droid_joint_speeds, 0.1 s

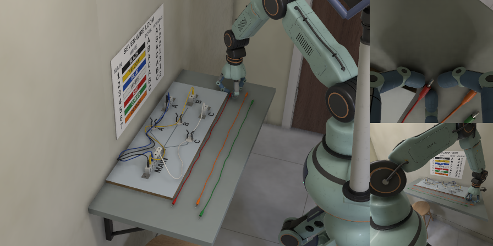R joints 37 49 88 8 38 136, 420 -345 -1, 0 0 -100, -100 0 0, 19, tips 0 -18 132, 15 9 132, -15 9 132. Torso joints 274. Base. Camera -9 1444 1254, 26 -75 -61, -94 -34 2

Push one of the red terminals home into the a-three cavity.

[0.00, 0.00, 0.00, 0.00, 0.00, 0.00, 0.92, 0.000, 0.000, 0.000, -0.011, 0.000, 0.001, 0.000, 0.000, 0.000, 0.000, 0.000, 0.000, 0.00]
